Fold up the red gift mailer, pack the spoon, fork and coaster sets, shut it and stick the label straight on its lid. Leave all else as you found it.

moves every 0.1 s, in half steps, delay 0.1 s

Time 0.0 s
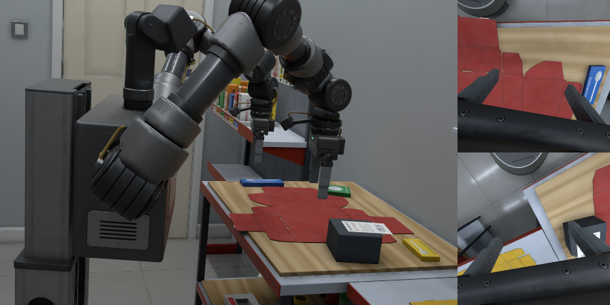C514 R560596569500600500498500600110e519503518 L533612697500600500498500600110e473521699

hold
R500496500 L500496500
R500486500e500486500 L500486500e500488500
R500474500e500472500 L500474500e500472500
R498460499e500460500 L498460499e500460500
R498450499e498454499 L498450499e499454497
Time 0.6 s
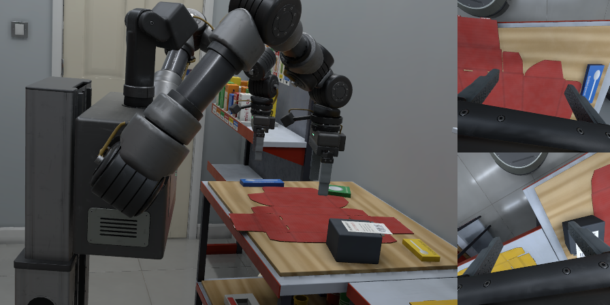C514 R560594569500600500498500600110e518501518 L533609697500600500498500600110e473518699

R500446500e496452498 L501444498e499450497
R501448498e498452499 L501446498e499450497
R501452498e500454500 L500452500e500454500
R500456500e500454500 L500456500e500456500
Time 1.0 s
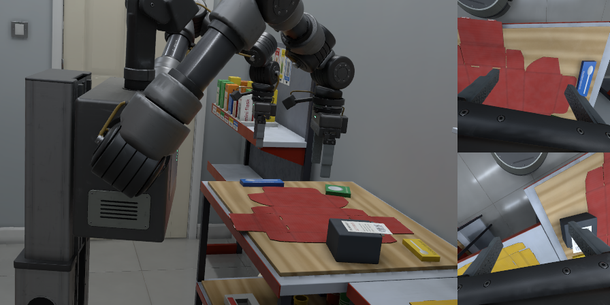C514 R560583569500600500498500600110e518491518 L533599697500600500498500600110e473509699

R500456500e500454500 L500456500e500456500
R498456499e500456500 L498456499e500456500
R498456499e500456500 L498456499e500456500
R498458499e500456500 L498456499e500456500
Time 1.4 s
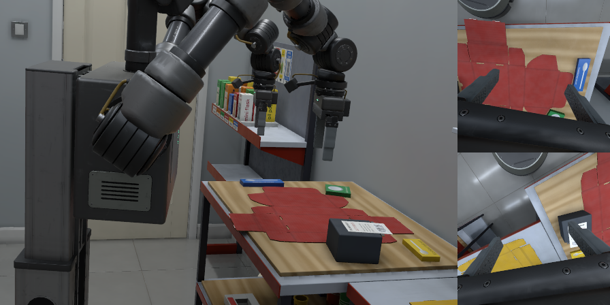C514 R560574569500600500498500600110e518482518 L533590697500600500498500600110e473500699

R501456498e500456500 L500456500e500456500
R500456500e500456500 L500456500e500456500
R500456500e500456500 L500458500e502456501
R500458500e502456501 L501456498e502456501
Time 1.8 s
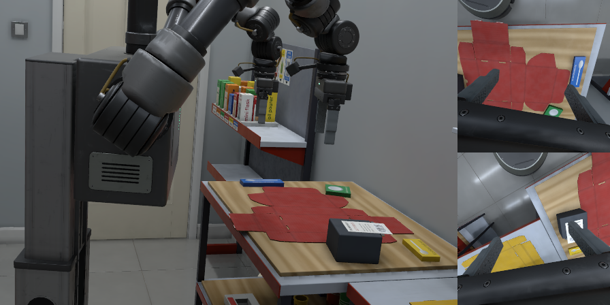C514 R560565569500600500498500600110e518473518 L533581697500600500498500600110e473491699

R501462498e504458500 L501462498e503460504
R500474500e506466501 L500472500e502468505
R500488500
L500498500
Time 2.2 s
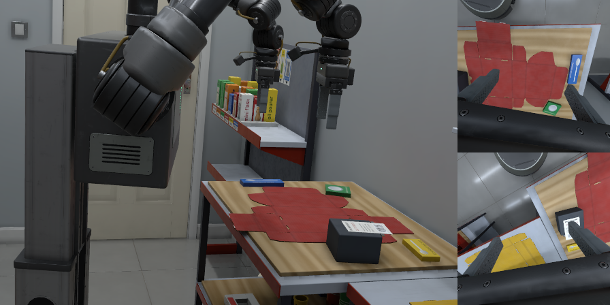C514 R560558569500600500498500600110e519465518 L533573697500600500498500600110e473483699

hold
hold
hold
hold
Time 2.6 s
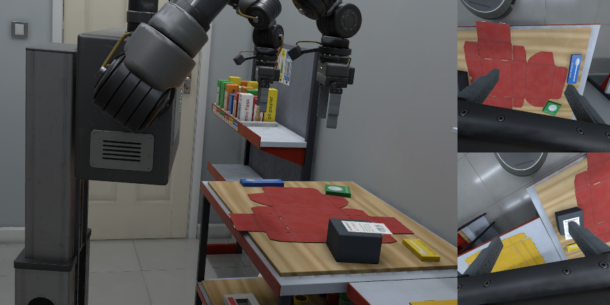C514 R560558569500600500498500600110e519464518 L533573697500600500498500600110e473482699

hold
L496500503498502499500
L495502506496504498500
L490504511495506497500
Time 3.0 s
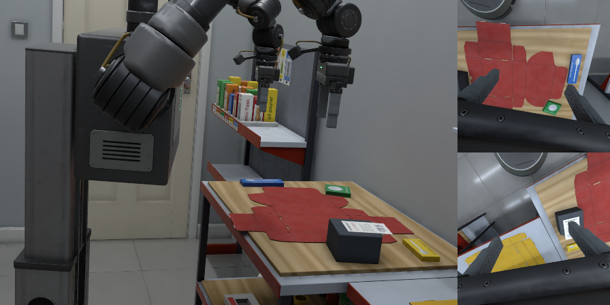C514 R560558569500600500498500600110e519464518 L533573697500600500498500600110e473482700

R498498499 L487508514495506496500
L482512514494508495500
L482516514490512493500
L482520514488516492500
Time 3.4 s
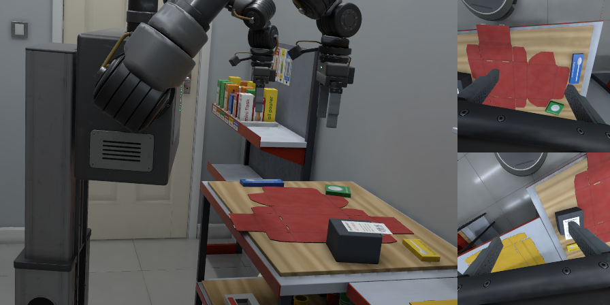C514 R560557569500600500498500600110e519464518 L530575700503600496503504600110e468486702

L481526513486518491500e461546528
L481532509487522490500e459554532
L483538503486526487500e461562531
L487544499484530486500e466566530
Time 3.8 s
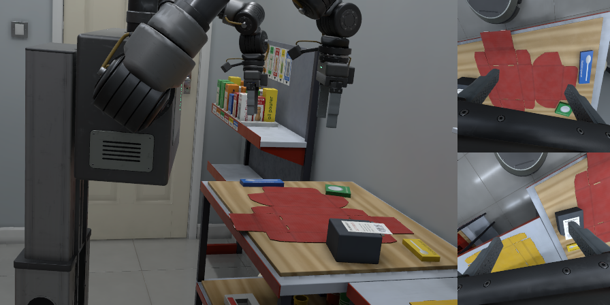C514 R560557569500600500498500600110e519464518 L527580702508599486516513598110e460495708

L493550490483532485500e473574529
L500552480482536483500e480578528
L509556471482542481500e490584526
L516556461482546476500e501586522
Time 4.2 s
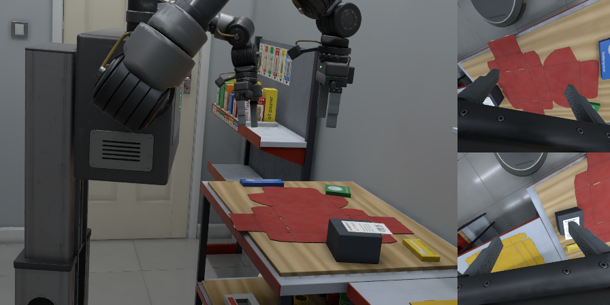C514 R560557569500600500498500600110e519464518 L525590701514595472539521590110e454509714

L525556452483550475500e513588519
L532550442484554473500e525586516
L539548434487558472500e540582514
L547540427490562469500e554572507
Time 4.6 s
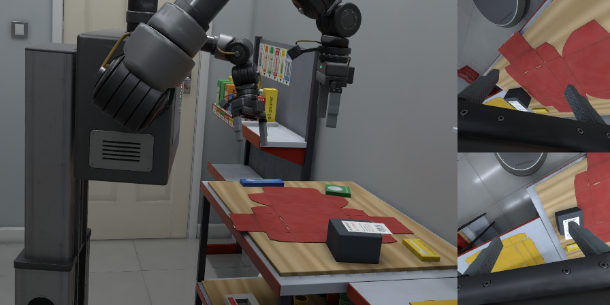C514 R560557569500600500498500600110e519464518 L529601691517588455571521568110e456527718

L551534424491564467500
L552526421494564466500
Re500498500 L552518421495566463500e576542493
L553512425500568462500e580524489
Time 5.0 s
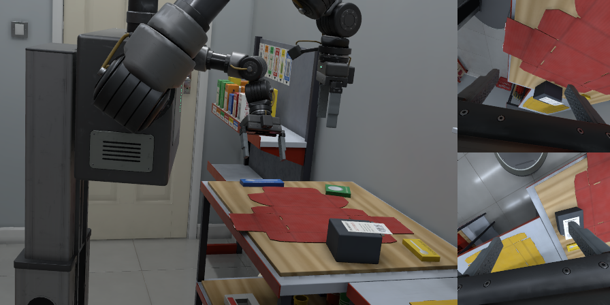C514 R560557569500600500498500600110e518464518 L539608677513581443596506529110e469541719

L554506431504576458500e589510484
L556506438508578455500e594500484
L547504456510570459500e575488482
L542498467513568462500e574478479
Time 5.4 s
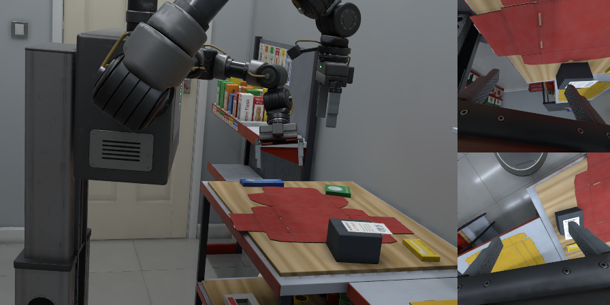C514 R560557569500600500498500600110e519464518 L550610663505580440596479481110e485544716

L539494478515566463500e567470478
L537490486516564466500e563464479
L536488495519558469500e554458479
L535484501520556472500e548452478
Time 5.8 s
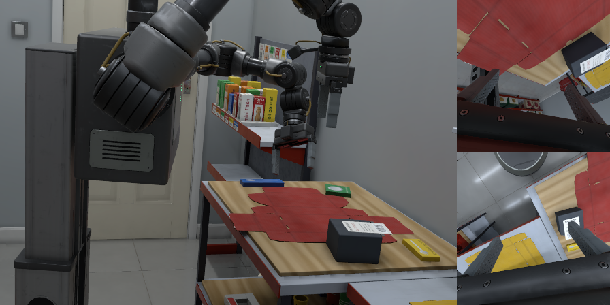C514 R560557569500600500498500600110e519464518 L558610658500584447568461438110e499539712

L532480506519552474500e539448478
L528478511518548475500e533450476
L526476514518544480500e530456479
L523478517517538483500e522458482
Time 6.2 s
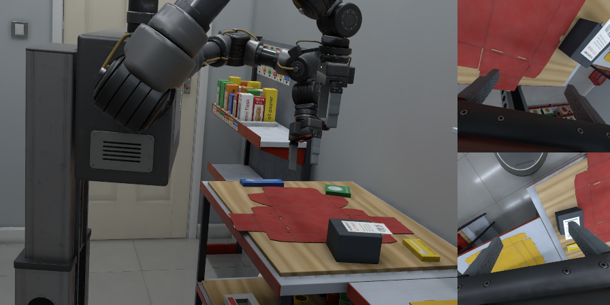C514 R560557569500600500498500600110e518464518 L565606659499591459533461414110e508529707

L520478518516532485500e517460482
L517478517515528487500e511464485
L513482515513522491500e510472487
L509484513510518493500e507476490
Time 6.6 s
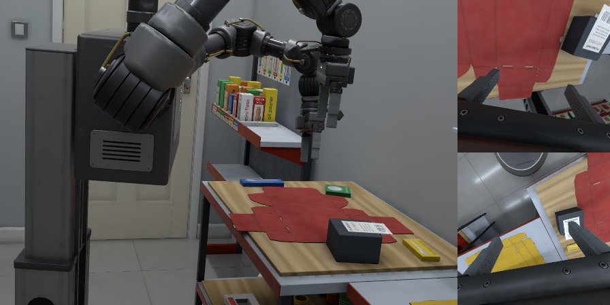C514 R560557569500600500498500600110e519464518 L569602663500595469507469405110e511521703

L507488510506512496500e503482493
L504494506504506497500
hold
hold
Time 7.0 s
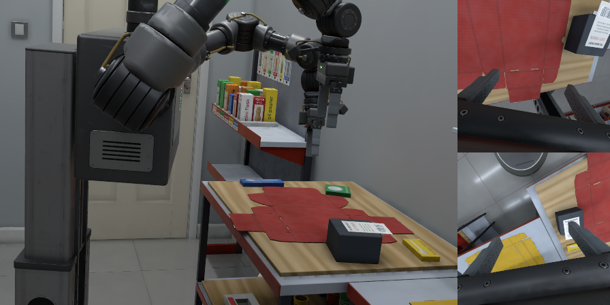C514 R560557569500600500498500600110e519464518 L570599665501597474497474403110e513517702

hold
B500500502
B500500507
B500500514
B500500521
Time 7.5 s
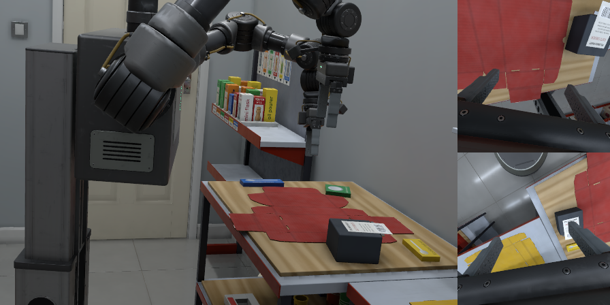C514 R560557569500600500497500600110e519464518 L570599666501597474498474403110e511517702

R498500504 B500500527
B500500534
L497500501 B500500540
B500500546
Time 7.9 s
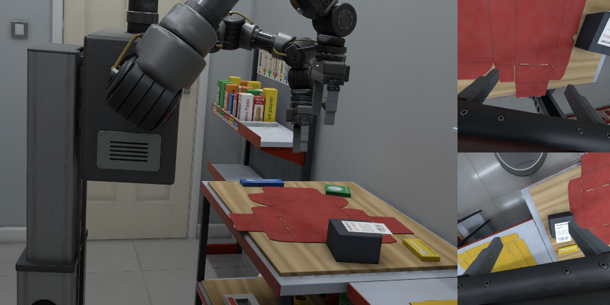C514 R559557579500600500489500599110e522464524 L561599675503597474506474404110e500517707

L497498501 B500500551
B500500556
B500500561
B500500566
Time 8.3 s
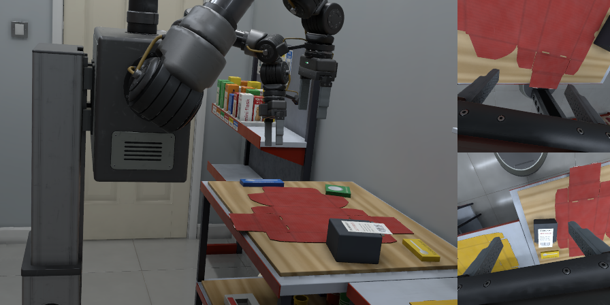C514 R555557596500600500474500597110e526464536 L541599691507597475520474406110e476517713

R497498501 L497500501 B500500570
B500500574
B500500577
B500500580
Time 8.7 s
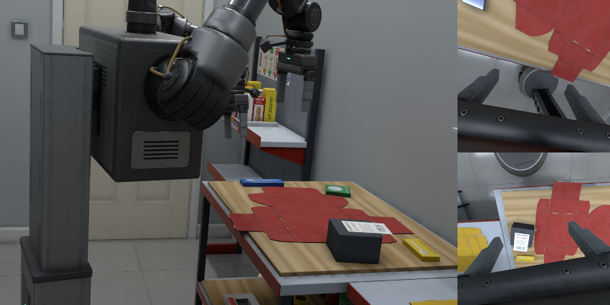C514 R545557618500600500454500589110e529464554 L511599709512597477540474412110e443517716

R500500500 B500500582
B500500583
B500500584
B500500585
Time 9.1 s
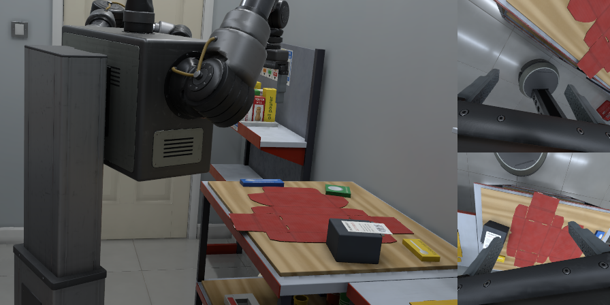C514 R527557640500600500434500575110e528464574 L473599720517597481560474424110e405517711

B500500584
B500500584
B500500583
B500500580
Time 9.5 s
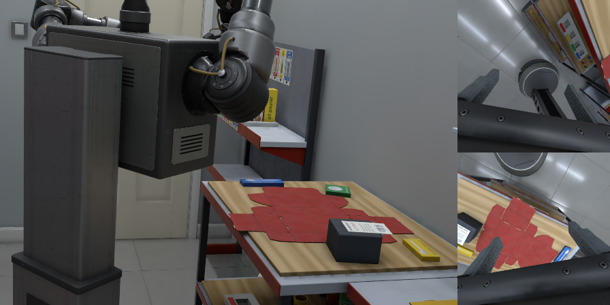C514 R504557658500600500417500556110e521464594 L431599721522597486577474442110e367517695

B500500578
B500500576
B500500572
B500500568
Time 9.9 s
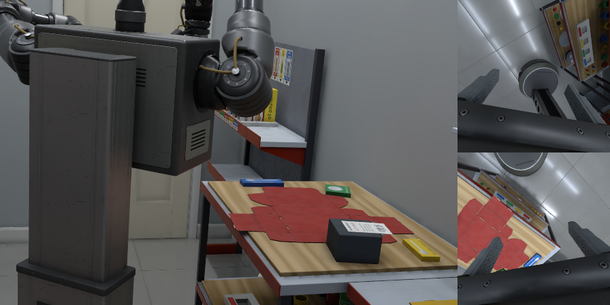C514 R479557669500600500406500535110e511464611 L393599713524597491589474462110e337517672

B500500564
B500500559
R503500499 B500500554
B500500549
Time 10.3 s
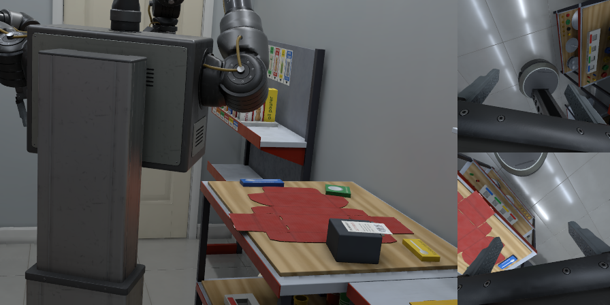C514 R457557673500600500401500516110e499464622 L364599699526597496594474480110e317517649

R503500499 L504498502 B500500543
R503500499 B500500536
B500500530
B500500524
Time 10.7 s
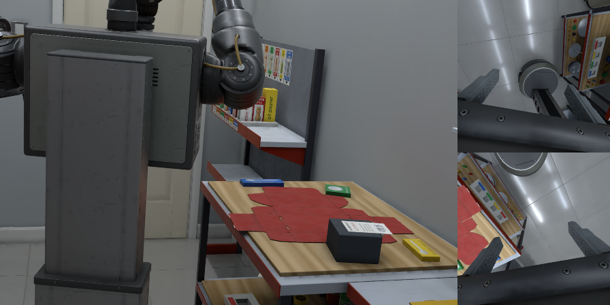C514 R441557673500600500400500502110e490464629 L346599687526597500596474493110e307517631

L502500501 B500500517
R504500500 L504500502 B500500510
B501500504
B509500500
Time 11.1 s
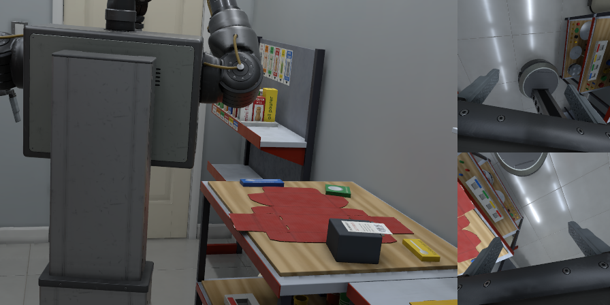C514 R435557672500600500400500497110e487464631 L339599682526597501597474498110e303517623

B523500499
B538500499
B550500500
B556500500
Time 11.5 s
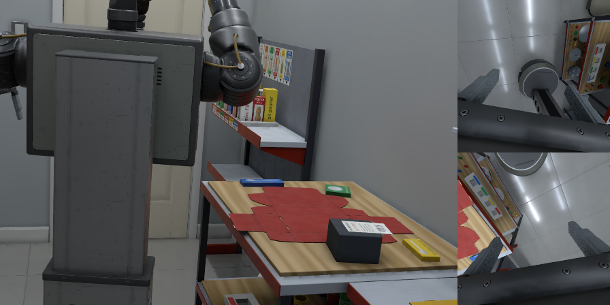C514 R436557680500600501400500497110e487464640 L339598689526597502597474498110e303517632

B557500500
R501498498 B552500499
B543500500
B532500500
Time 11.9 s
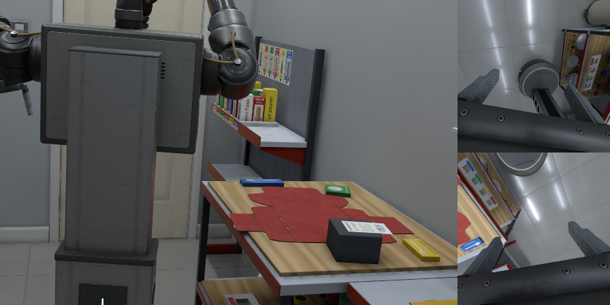C514 R434558707500600499400500497110e486464664 L338600716526597501597474498110e302517657

B517500500
B504500498
B499500493
B499500486
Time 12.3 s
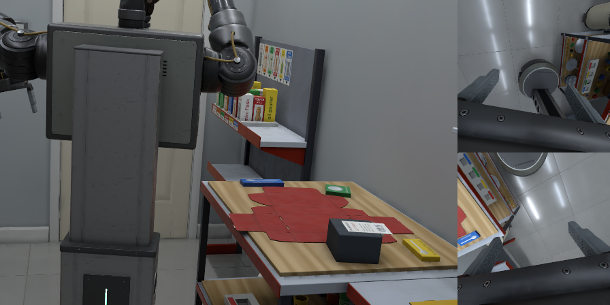C514 R434558716500600499400500497110e486464673 L338600725526597501597474498110e302517666

B500500479
B500500473
L503504508 B500500466
B500500460
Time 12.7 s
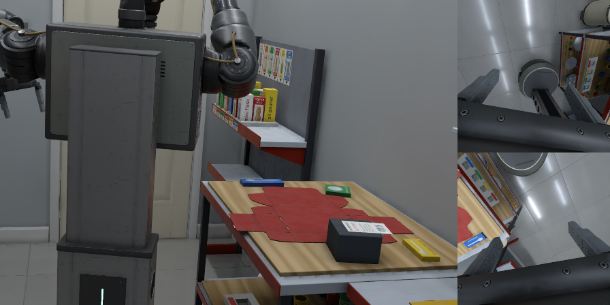C514 R441557714500600500400500503110e490464670 L345599729526597500596474492110e306517673

B500500454
R504498495 B500500449
L503498499 B500500443
B500500439
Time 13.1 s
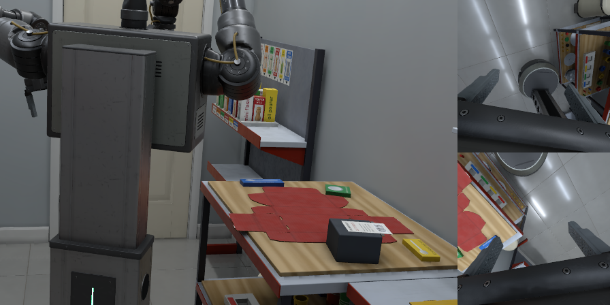C514 R456557714500600500401500516110e499464664 L364599742526597496594474479110e317517692

L504500502 B500500434
L503498499500502500500 B500500430
L501498498 B500500426
L501498498 B500500423
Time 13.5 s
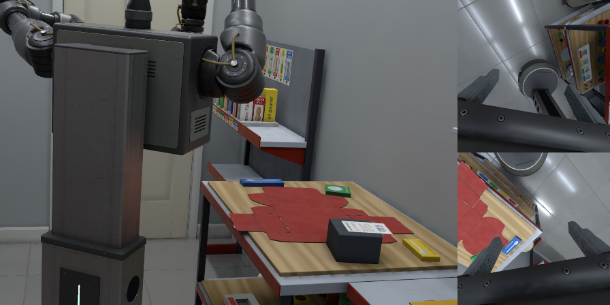C514 R479558710500600500406500535110e510464652 L394599755524597491588474461110e338517715

B500500422
B500500418
B500500416
B500500417
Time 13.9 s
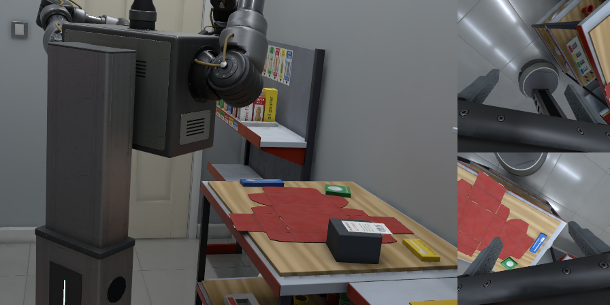C514 R504557698500600500418500557110e521464635 L432599763521597485576474441110e368517738

B500500416
L501498498 B500500416
B500500416
B500500417
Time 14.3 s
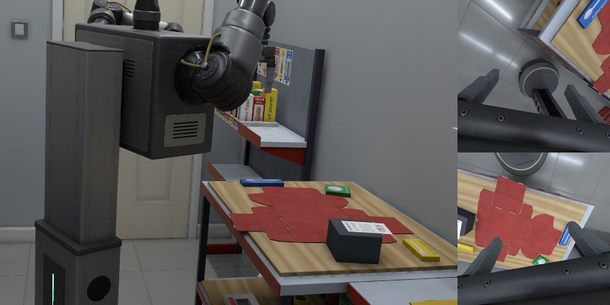C514 R527557680500600500435500576110e527464615 L474599761517597480559474423110e406517753

B500500419
B500500421
B500500424
B500500428
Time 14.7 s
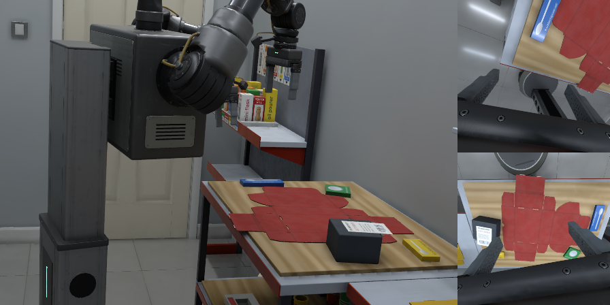C514 R544557658500600500455500589110e528464594 L513599749512597477538474411110e445517758

L498500499 B500500432
B500500436
B500500441
B500500445
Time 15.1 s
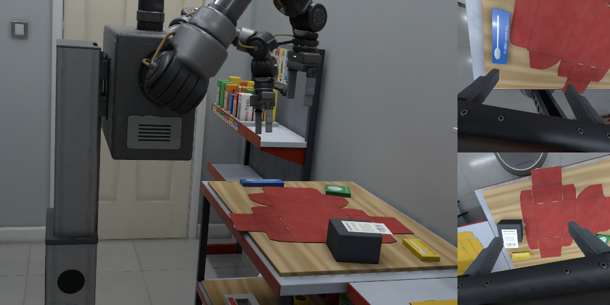C514 R554557636500600500475500597110e525464577 L542599732506597475519474405110e478517754

L497500501 B500500450
B500500456
B500500463
B500500469
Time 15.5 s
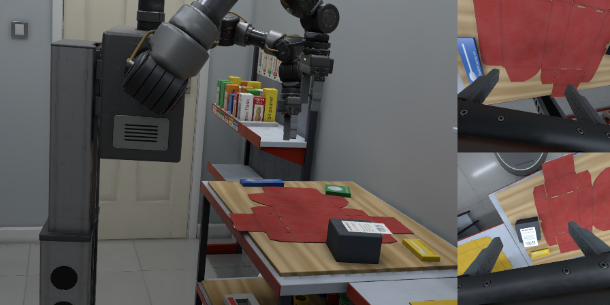C514 R558557618500600500490500600110e520464565 L561599715502597474504474403110e501517748

L499498502 B500500475
B500500481
R498500504 L496500503500498500500 B500500489
hold
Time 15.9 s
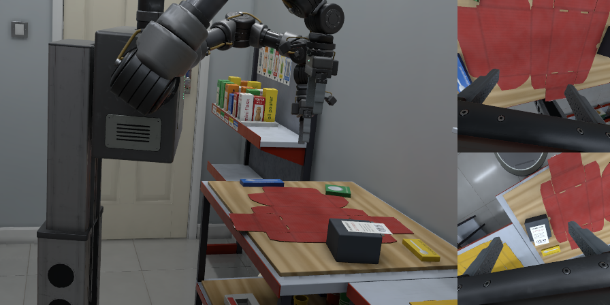C514 R559557609500600500498500600110e517464559 L570599706500597474496474403110e512517743

hold
hold
hold
hold
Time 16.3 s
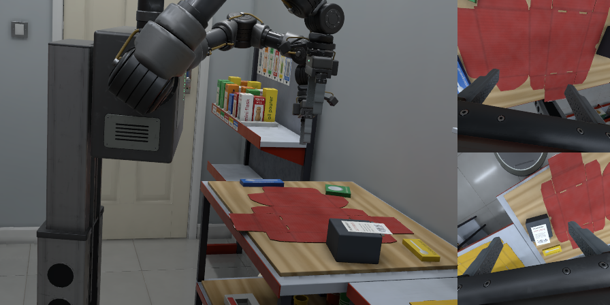C514 R559557609500600500499500600110e517464559 L570599705500597474496474403110e513517743

L501498498
hold
hold
L500500500
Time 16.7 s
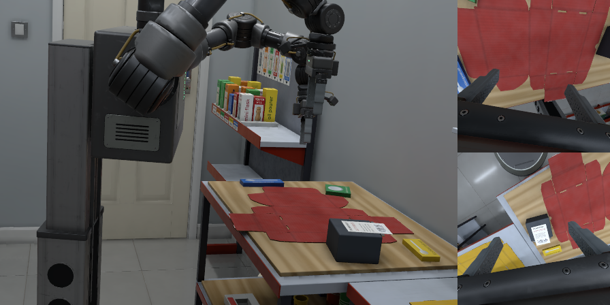C514 R559557609500600500499500600110e517464559 L570599705500597474496474403110e513517743

hold
hold
R497524463497544501491 L530524530504500491500
R494548427496588500483 L560550561509502480500
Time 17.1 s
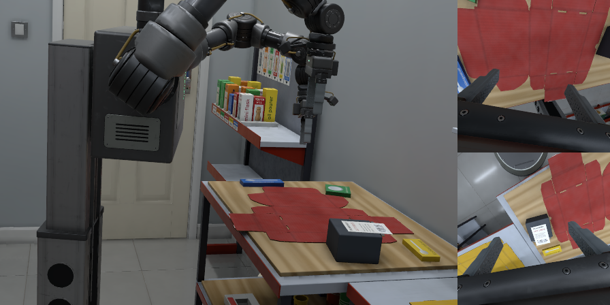C514 R559558609500600500501500600110e517464559 L571599706501597474496474403110e513517743

R494562404495610502500 L576566578514502475500
R495562403494612504485 L581566577514502474500
R492560404496612505500e557540410 L580566579514502474500e515554500
R491558405496612505491 L577566582513502473500e513556500
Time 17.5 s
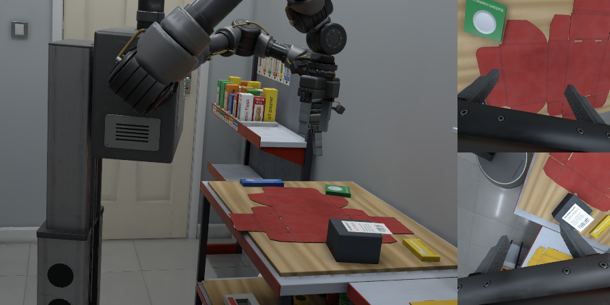C514 R558570590497600497569504572084e525468546 L586612720516597482491484402110e516523742

R490560407497612505500 L577566582513502473500e519554493
R490560407497612507491e544562391 L579564581513502473500
R491562405499614506500 L580564579514500474500
R494562404501612507491 L574560574514500474500
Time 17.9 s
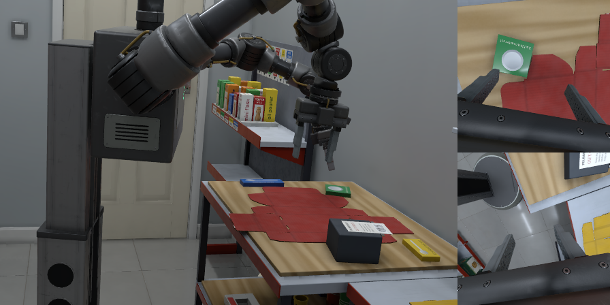C514 R556582572491600500600509503066e535478525 L601625737532594489487493401110e520534740

R494560404501612507500e513578372 L548538549
R491558405502612505492e500578372 L518514522504500491500
R488560406503614504500e484584369
R488560406505612504491e469584373
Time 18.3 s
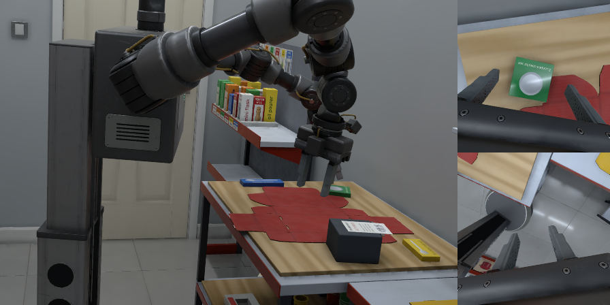C514 R555594553491599509572513431049e538493499 L609632745541591494487500401110e524542737

R491560405505612503500
R495556412505606503500e449580392
R496538443502568501500e464558430
R497514479500528500500e485530471 L500500500
